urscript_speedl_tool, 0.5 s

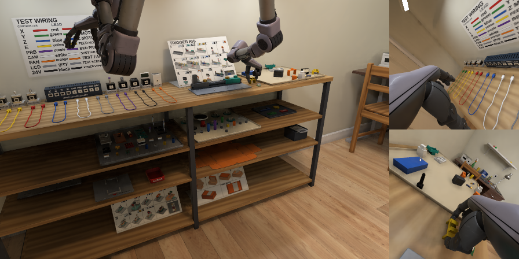R 340 362 1581, 0 100 0, 93 0 37, 21, tips 14 21 124, 23 71 126, 5 44 73, -11 40 65, -27 38 59. L -462 96 1127, -25 97 -4, 97 25 -7, 96, tips 15 12 123, 26 -105 124, 5 -106 125, -16 -106 122, -40 -102 103. Base. Camera 1236, -2 39 92, 100 5 0

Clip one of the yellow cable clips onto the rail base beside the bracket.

speedl(in_tool([-0.026, -0.045, -0.053, 0.02, 0.00, -0.21]), a=5) # right
rq_move(241) # right
set_thumb([0.004, 0.023, -0.010]) # right
set_index([0.000, -0.021, -0.012]) # right
set_middle([0.000, 0.000, -0.008]) # right
set_ring([0.000, 0.000, -0.008]) # right
set_little([0.000, 0.000, -0.004]) # right
speedl(in_tool([0.000, 0.000, 0.000, 0.00, 0.00, 0.00]), a=5) # left
rq_move(0) # left
set_thumb([0.000, 0.000, 0.000]) # left
set_index([0.000, 0.000, 0.000]) # left
set_middle([0.000, 0.000, 0.000]) # left
set_ring([0.000, 0.000, 0.000]) # left
set_little([0.000, 0.000, 0.000]) # left
set_base([0.000, 0.000, 0.000])
